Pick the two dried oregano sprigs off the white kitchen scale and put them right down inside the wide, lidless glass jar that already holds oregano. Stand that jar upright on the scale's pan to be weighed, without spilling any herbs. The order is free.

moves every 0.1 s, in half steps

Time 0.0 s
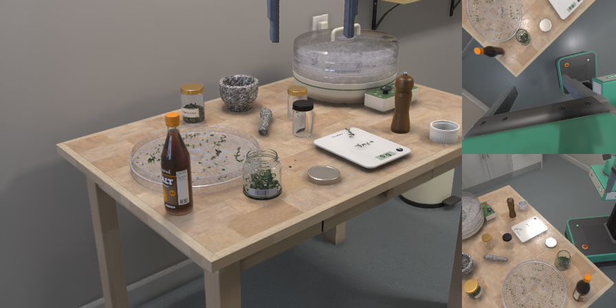C525 R530563492500600500599500512110e617487459

R500500500500500500460
R508506514500494500460
R517514534500486500460
R528524557500476500500
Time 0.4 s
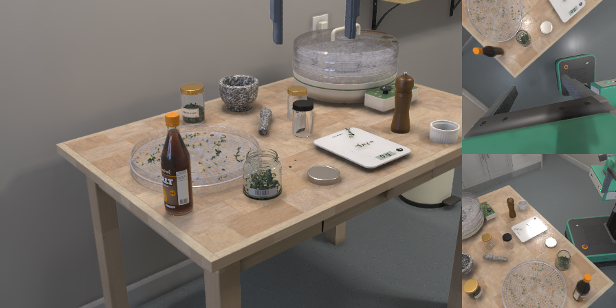C525 R532564496500600500598500519108e617487460

R537534573500468500500
R540540581500462500460
R539540579500460500460
R536540575502460501460
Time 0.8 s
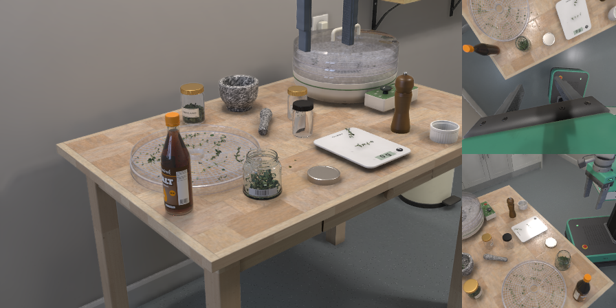C525 R540572512500600499590501543072e618488465

R536540571503460499462
R534540568503460499500
R531540565500460500500
R532540563500460500500
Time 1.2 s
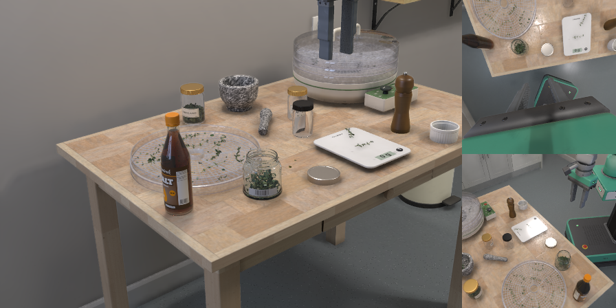C525 R546580525500600499575501567041e618489470

R533540561500460500500
R529540560502460501500
R529542560502460501500
R527542559502460501500
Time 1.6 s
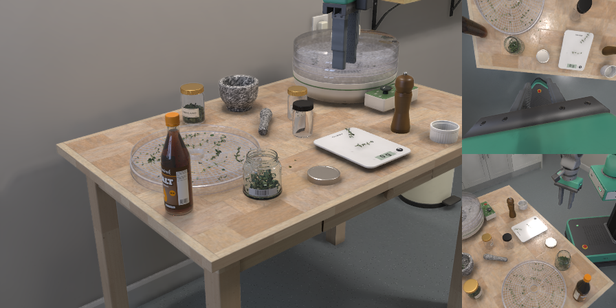C525 R552588537500600499554501584038e617492476

R528542557503460499500
R528542555503460499500
R528544555500460500500
R528546555500460500500
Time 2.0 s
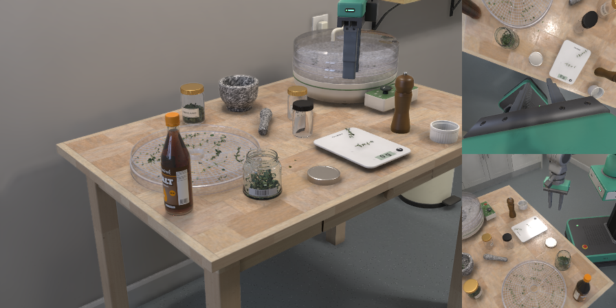C525 R558597548500600499528501596038e616497483

R528548555500460500500
R527550555502460501500
R527552555502460501500
R525554552502460501500
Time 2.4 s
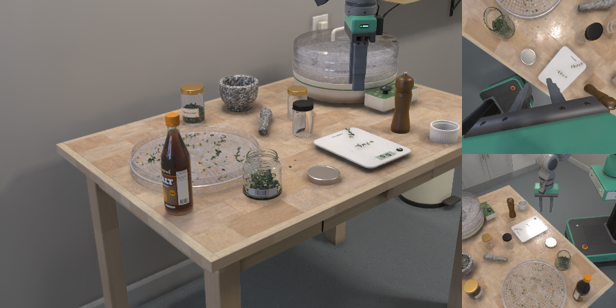C525 R563606558500600499504501600038e615502490

R527556555502460501500
R527560553502460501500
R525564552500460500500
R524570551500460500500
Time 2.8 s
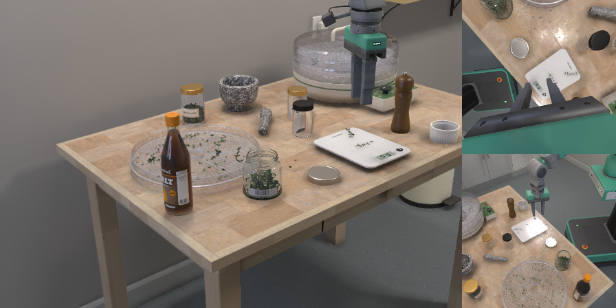C525 R569620570500600499473501596038e615511498

R522576549502460501500
R524584545502460501500
R520592537502460501500
R515588529502470501500
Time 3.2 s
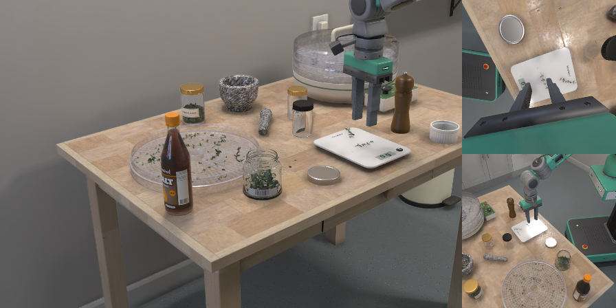C525 R573637578500600499448501585038e614523507

R507574515502482501500
R502546507502492501500
R502522501
hold
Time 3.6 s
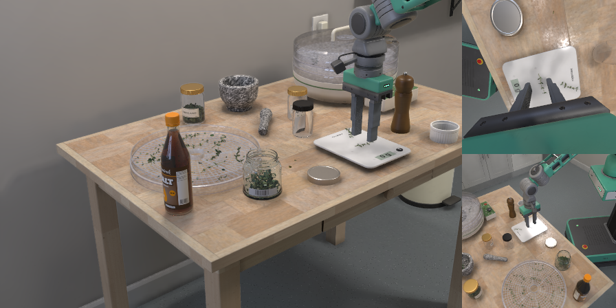C525 R574645580500600500443500582038e613530510

hold
hold
R492508504500498500497
R489518507500496500496
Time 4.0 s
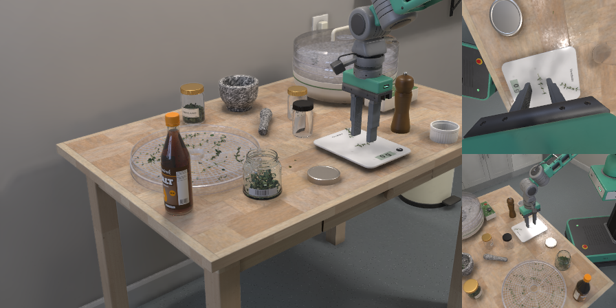C525 R573646580500600500443500582038e613530510

R490524505
R495520502
R497516501502498501497
R499514502
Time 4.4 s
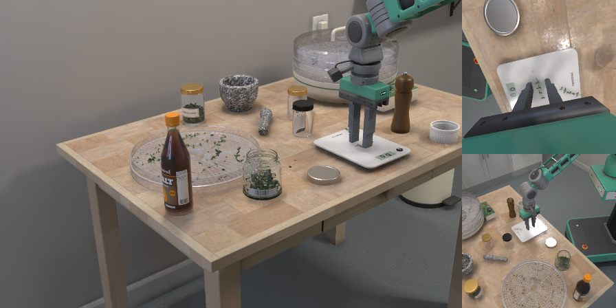C525 R572650580500600500441500581031e612534511

R500510500500500500497
hold
R500500500500500500497
hold
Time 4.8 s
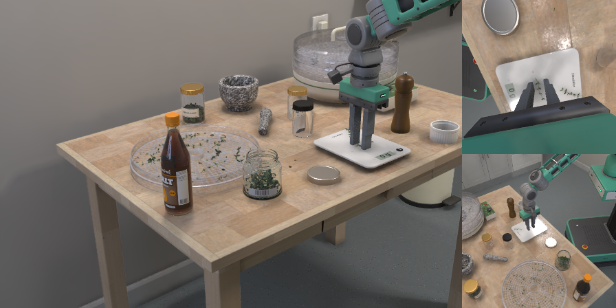C525 R572651581500600500441500581025e612535511

R500500500500500500497
hold
R500500500500500500497
hold
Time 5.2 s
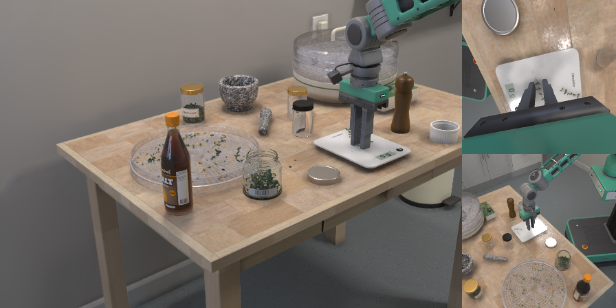C525 R572651581500600500441500581019e612535511

R500500500500500500497
hold
R500500500500500500497
hold
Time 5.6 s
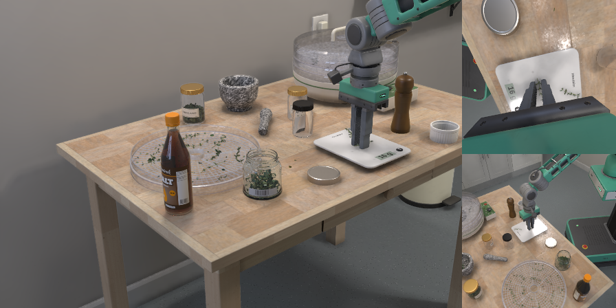C525 R572651581500600500441500581014e612535511

hold
hold
hold
R499476497
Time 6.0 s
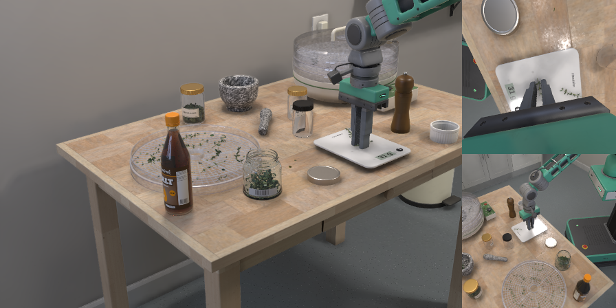C525 R572651580500600500441500581014e612535511

R494450493499502502500
R477422483495502507500
R460416470491504512500
R439418458488504515500
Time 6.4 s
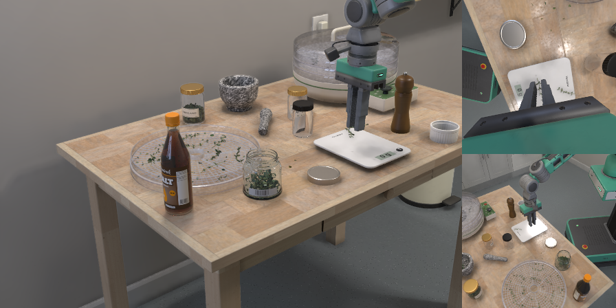C525 R566636576494600497443499582014e613527509

R426428447487506517500
R416442439486506520500
R409450434485506522500
R408462432483506522500
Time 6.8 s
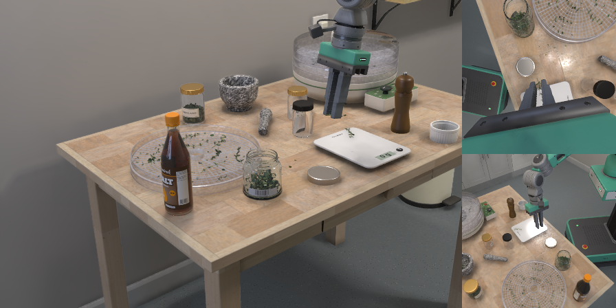C525 R552626566483598490446499584014e613521505

R404470430483506523500
R403478428485506524500
R401482427485508524500
R401488427485506524500
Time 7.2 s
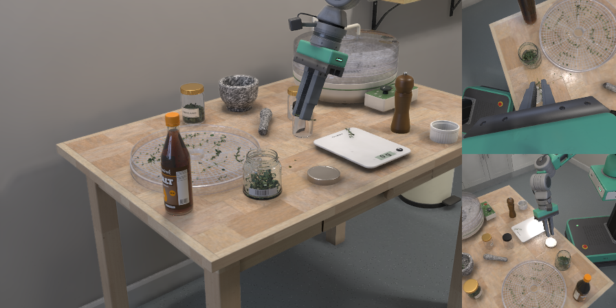C525 R530620551467592481451500587014e610521504

R401494427485506522500
R404502430488506521500
R410506432490506520500
R425512444493504514500
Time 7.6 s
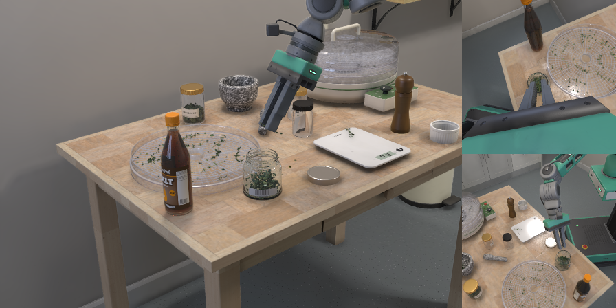C525 R512621537454586476454500589014e605524501

R446512461495502509500
R469510480
R488504491499500504500
hold
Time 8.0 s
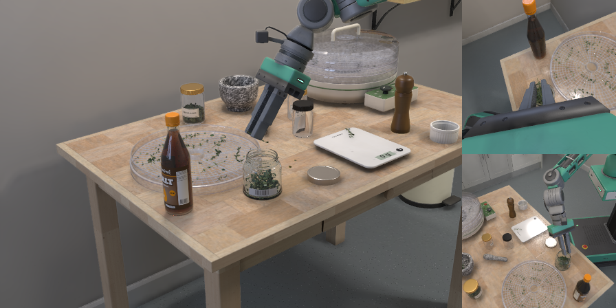C525 R507622533452584475454500589014e602526500

hold
hold
R504520501
R506540502
